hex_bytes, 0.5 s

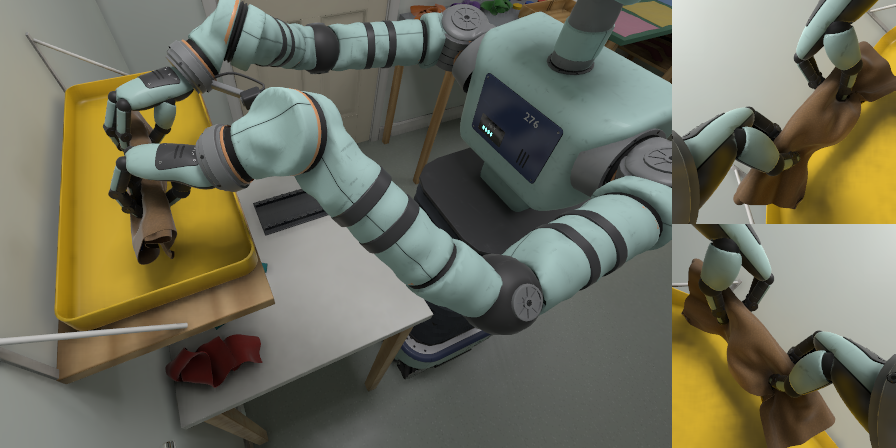R -252 301 334, -42 84 -34, -64 -54 -55, 0, tips 14 31 104, 18 44 105, 4 40 104. L -210 300 244, -54 84 -9, 83 54 10, 0, tips 14 -29 103, 18 -42 105, 4 -40 104. Base. Camera 709, 2 80 59, 100 -3 0

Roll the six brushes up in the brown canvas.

79695189D5BC7747A1FF08008008008008008008008008007906B489CA40765840FFE800800800800800800800800800800800800
